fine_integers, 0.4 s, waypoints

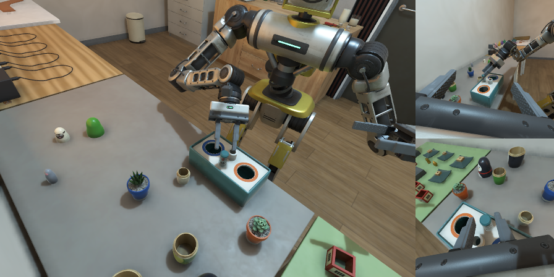R 442 2 141, 65 42 -63, 54 -84 0, 38. L 316 293 277, 37 -93 -7, -89 -33 -33, 110. Base. Camera 854 175 572, -64 -36 -68, -57 81 10
44203,211,14113,-25269,-7492,-12075,3804,31621,29291,27717,14142,-13520,16580,11000,0,0,0

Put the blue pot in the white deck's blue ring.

48122,-4362,16676,-25360,-7138,-12260,5425,31620,29292,27698,14144,-13518,16580,11000,-12,1,-1
